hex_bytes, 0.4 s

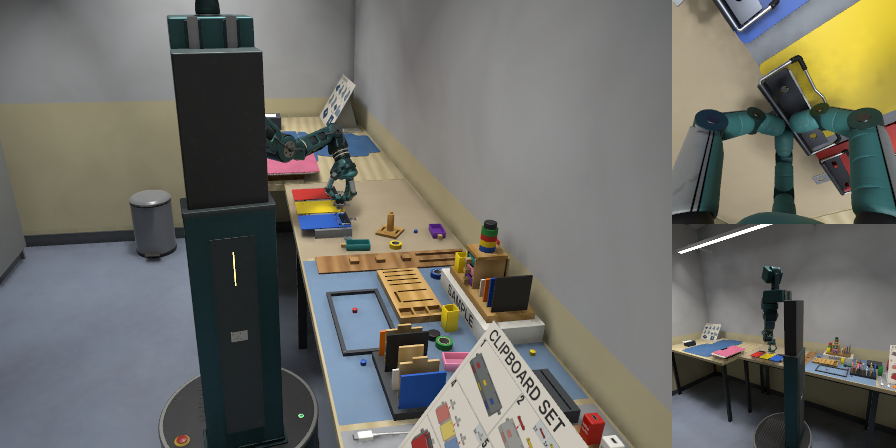R 34 717 1857, 0 100 0, -63 0 78, 5, tips 0 -8 136, 13 8 136, -7 4 137. Base. Camera 1569, 0 40 92, 100 -1 0

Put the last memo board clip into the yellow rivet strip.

80C81586C7F2805810FFF800800800800800800800800800800800800
